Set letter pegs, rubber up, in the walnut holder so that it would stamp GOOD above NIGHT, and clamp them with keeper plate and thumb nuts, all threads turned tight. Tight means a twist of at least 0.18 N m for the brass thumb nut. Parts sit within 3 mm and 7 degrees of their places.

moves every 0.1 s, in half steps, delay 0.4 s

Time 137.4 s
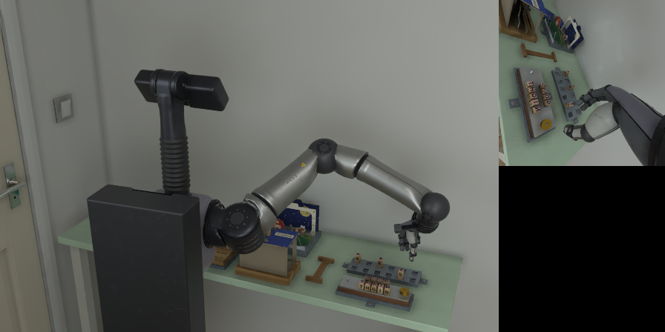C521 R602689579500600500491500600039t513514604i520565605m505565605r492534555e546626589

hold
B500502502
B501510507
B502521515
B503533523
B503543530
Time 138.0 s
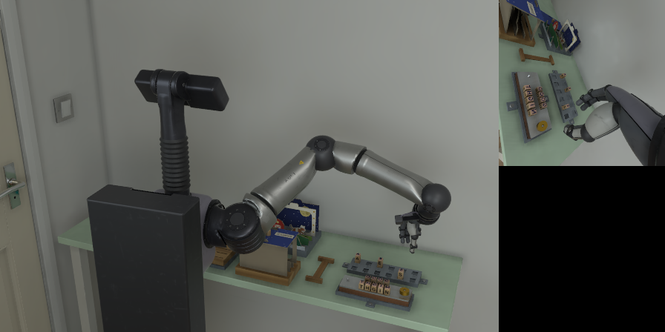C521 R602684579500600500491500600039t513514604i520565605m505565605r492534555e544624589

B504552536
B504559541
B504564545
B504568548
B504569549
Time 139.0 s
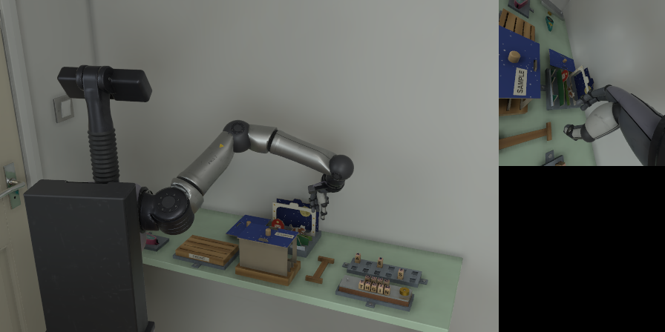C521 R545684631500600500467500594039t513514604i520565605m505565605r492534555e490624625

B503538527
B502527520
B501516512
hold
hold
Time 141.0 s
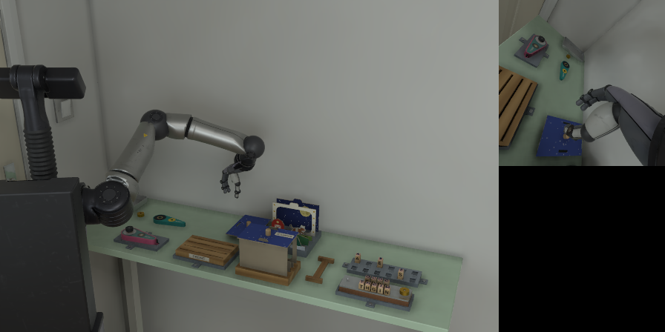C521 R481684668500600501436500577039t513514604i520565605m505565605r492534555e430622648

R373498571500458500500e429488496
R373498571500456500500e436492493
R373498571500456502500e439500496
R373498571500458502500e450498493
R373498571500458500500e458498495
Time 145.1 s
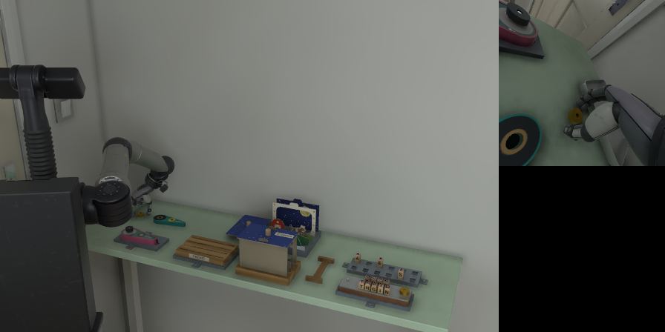C521 R399726716500600500401500490039t513514604i520565605m505565605r492534555e397648662

Rt499504500i500495500m500496500
R498498500t499504500i500495500m500496500
Ri500495500m500496500
Rt500504500i500494500m500496500
Rt500504500i500496500m500496500
Rt500499500i500500499m500496500
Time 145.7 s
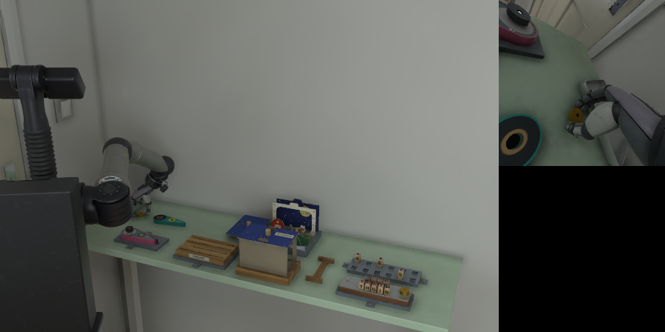C521 R399726716500600500401500490027t513519604i520558605m505559605r492534555e397648662

Rt501503499i500497499m500499500
Rt501508498i499495499m500498499r500500499
Rt501511498i499494499r500500497
R498488498t501509498
R498468498t501509498m500497499
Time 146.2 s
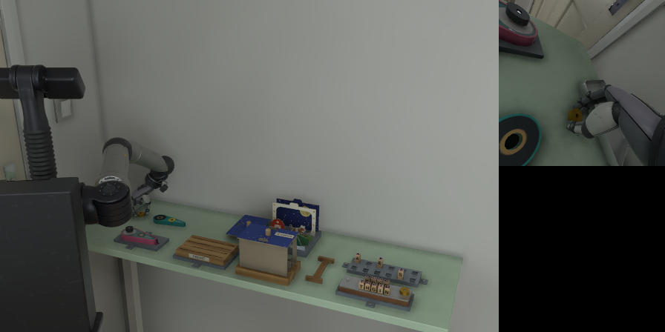C521 R399726716500600500401500490022t512520605i520554605m505555605r492534555e397648662

R498438498r500500498
R498406498t501509498i499494498r500500498
R498382498r500500498
R498366498m500496498r500500498
R498364498t501510498r500500498
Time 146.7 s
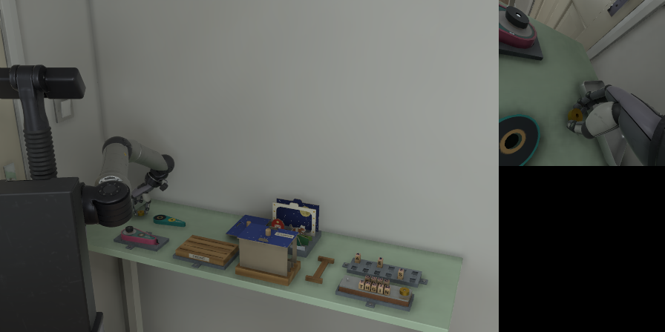C521 R399724716500600500401500490020t512522604i520553606m505555605r492534552e397647662

R498366498r500501498
R498382498
R498406498
R498438498m500497499r500501499
R498466498
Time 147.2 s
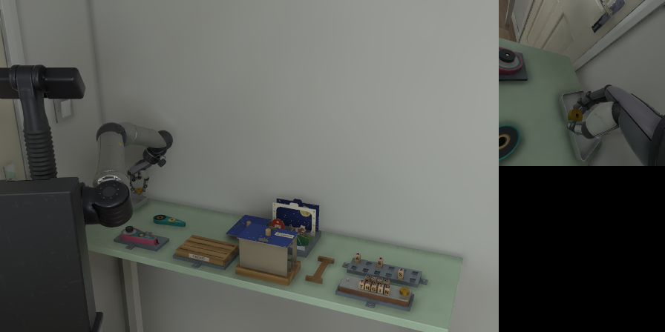C521 R399700716500600500401500490019t512522604i520553605m505555605r492534549e394635658

hold
R498494498
hold
hold
B499497498
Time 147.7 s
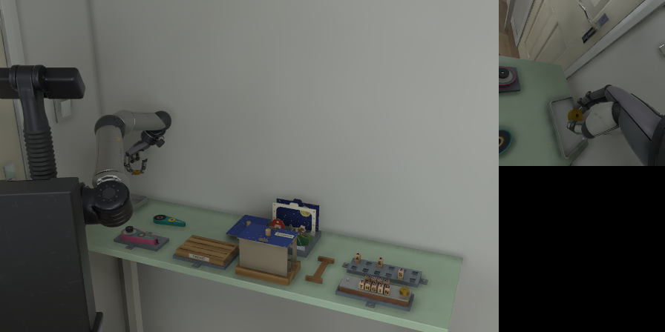C521 R399685716500600500401500490019t512522605i520553605m505555605r492535548e395628655

B497488494
B493475487
B490463480
B486452475
B484444471
B482439468
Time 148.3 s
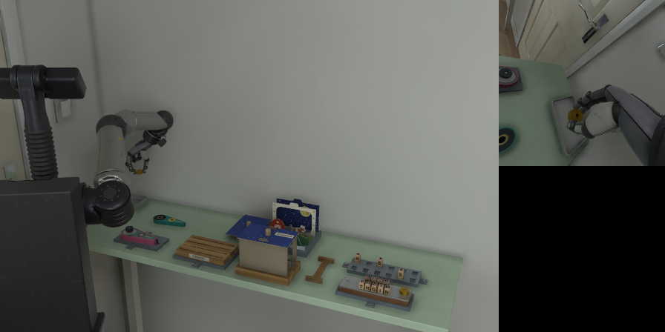C521 R402684715500600500400500491019t512522605i520553605m505555605r492535547e397627654

B482438466
B482439467
B484444469
R496498499500500498500 B486451473
B489461479
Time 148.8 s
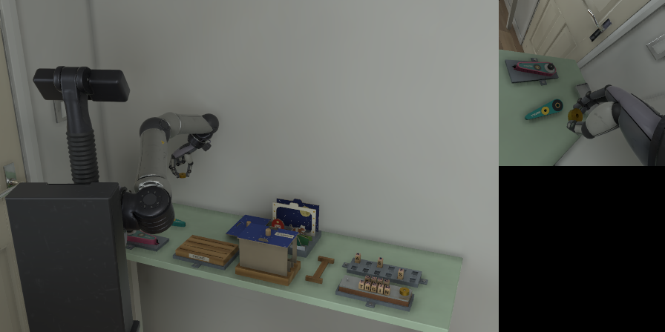C521 R445684705500600500400500501019t512522605i520553605m505555605r492535547e430627645

B492472485
B496485492
hold
hold
hold
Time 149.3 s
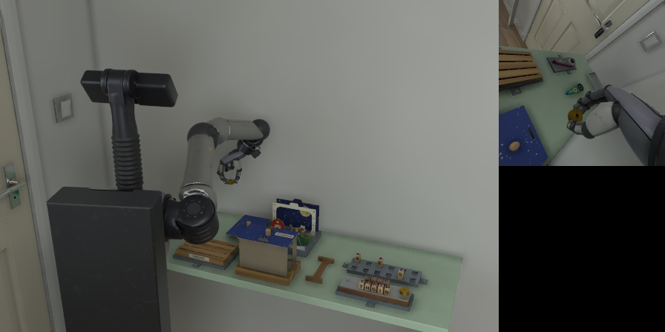C521 R484684690500600500401500511019t512522605i520553605m505555605r492535547e465627632

Rt502511497r499501499
hold
hold
hold
R499498496500498500500
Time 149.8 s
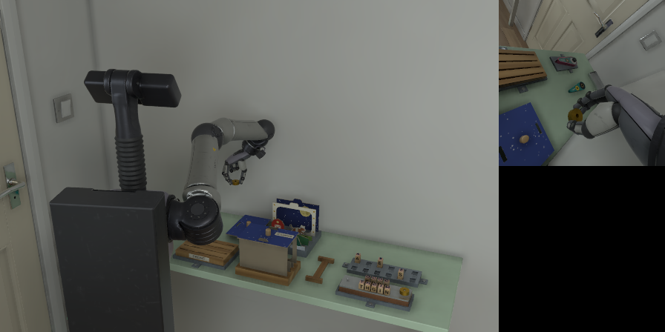C521 R486684689500600500401500512019t512522605i520553605m505555605r492535547e469627630

R509498486500492500500
R524498468500482500500
R546496441500466500500e525486491
R566496417500452500500e536478486
R581496399500442500500e539476482
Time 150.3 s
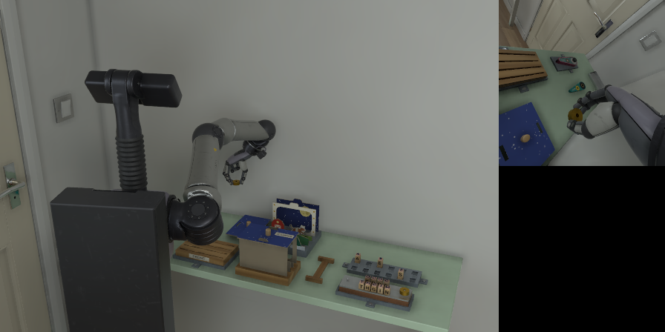C521 R487684689500600500401500511019t512522604i520553606m505555605r491536547e469627630

R589498391500436500500i499493498m500495498e537480484
R589498389498434500500t502512497e530484486
R589498389498432500500e526484485
R590496387498434500500
R590498387498434500500
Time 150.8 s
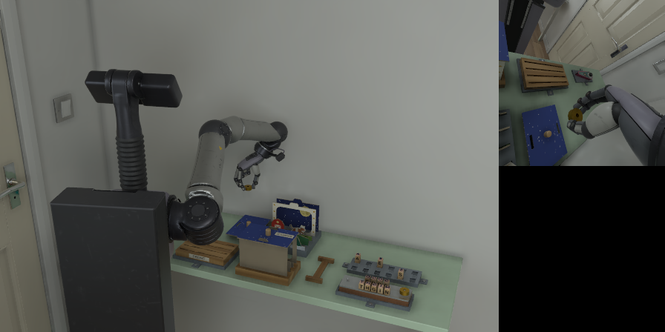C521 R497684677500600501401500488019t512522604i520553606m505555605r491536547e474624628

R591496388498434498500e511484486
R591498388498432498500e509484486
R591496388498432498500e504488491
R590498387498432500500e494498501
R590498387498432500500e485510511
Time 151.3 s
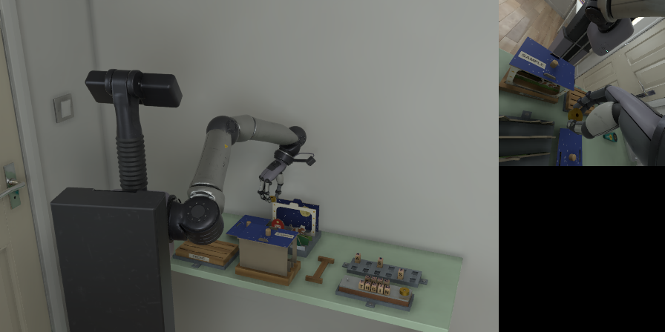C521 R516684655500600501417500445019t513522604i520553606m506555605r491536547e480621625

R591498390498432500500e483522519
R591496390498432498500e485526521
R591496390498432498500e491530521
R591496388500432498500e499532520
R591502388500432498500e510536519
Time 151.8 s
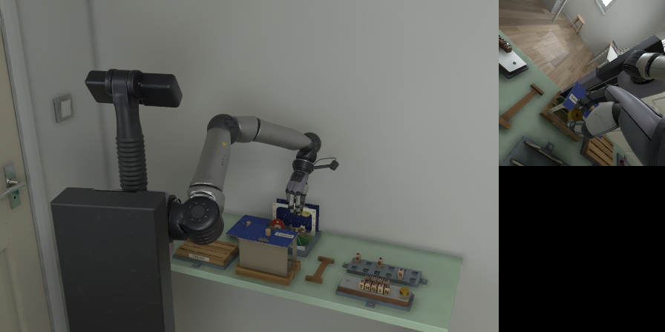C521 R534685633500600501451500413019t513522604i520553606m506555605r491536547e480619623

R589520391498434498500e522542519
R583544398498438498500e532552520
R566578419498452498500e537574527
R546606443499466496500e532592530
R526620467499480496500e527592527
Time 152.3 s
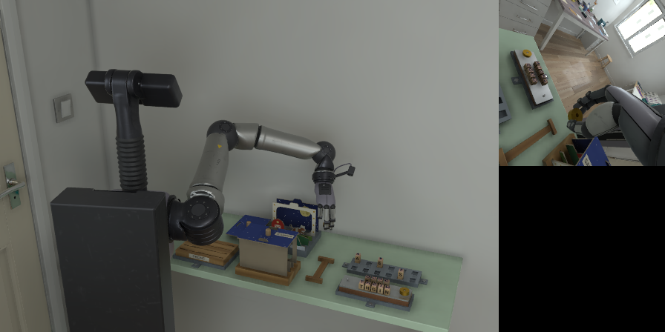C521 R555685608499600501500501400019t513522604i520553606m506555605r491536547e480624627

R512620484
R504596493
R501570496
R498538498
R498516500
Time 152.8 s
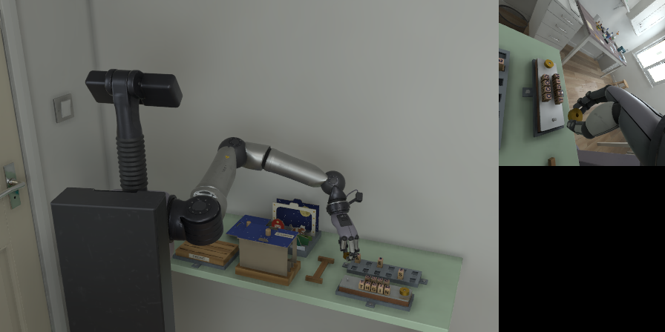C521 R566703595500600501528501404019t513522604i520553606m506555605r491536547e487639632

hold
hold
hold
R498500500
R500504500
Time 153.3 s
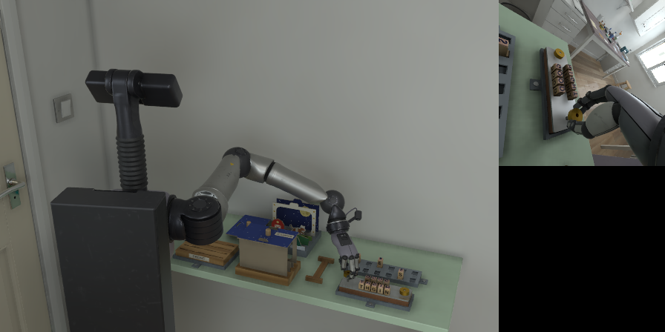C521 R567715594500600500529500404019t513522604i520553606m506555605r491536547e489647633

R500506500
R500508500
R498512500
R498514500
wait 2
R498500500t501508498i499494499m499497500
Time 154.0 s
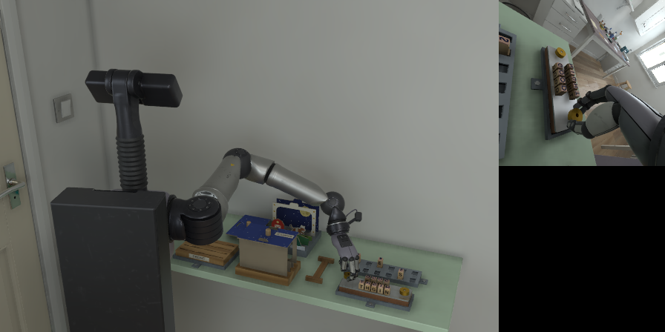C521 R567717594500600501529500404019t513522604i520553606m506555605r491536547e489647633

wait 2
Rm500497499r500500501
R498500500500526500500t501509498i499494498
R498500500500568500500t501511498
R498500500500610500500t501512497i499493498m500496498
R496500499500634500500t502512497r500500499
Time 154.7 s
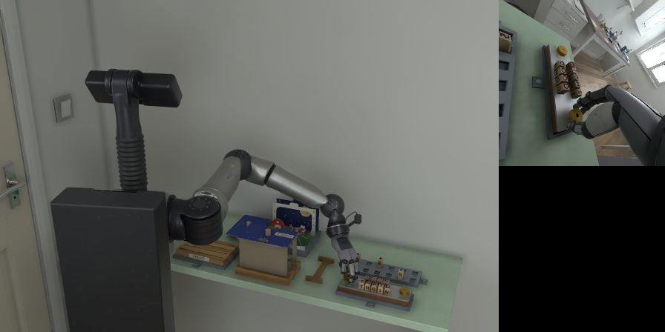C521 R567718594501600500529500404019t513522604i520553606m505555605r491536547e490648633

R496500499500644502500
R496498499500646502500t503511497
R496498499500648502500
R496498499502648500500e594482421
R496498501502646500500e585456415
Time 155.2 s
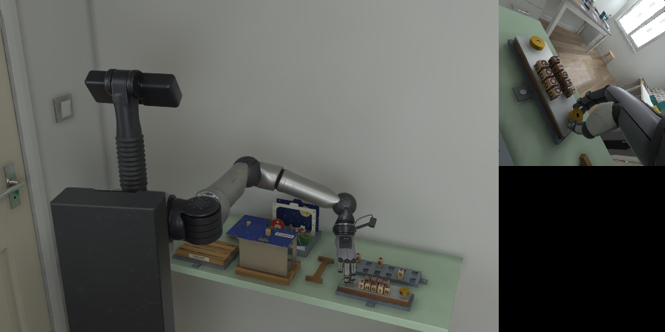C521 R567718594501600501481501402019t511523604i521553606m505555605r491536547e498654631

R498498502502646500500
R498498502502646502500e555444422
R498498502502646502500
R497500503502646502500
R497500503502646500500e504452474
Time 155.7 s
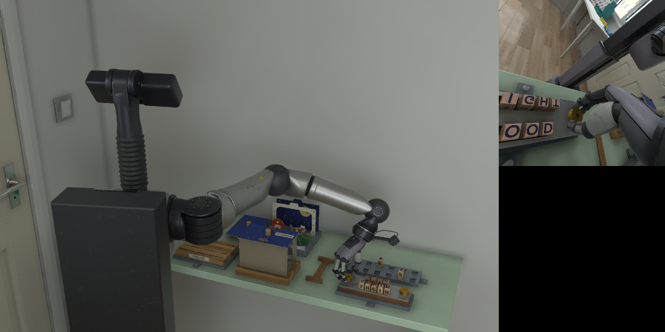C521 R567718594502600500406501466019t512523604i521553606m505555605r491536546e518653617

R499500504502646500500
R499498504502646500500
R500498502502646500500
R500498502500646500500t503512497i498493498m500497499
R500500502500644500500
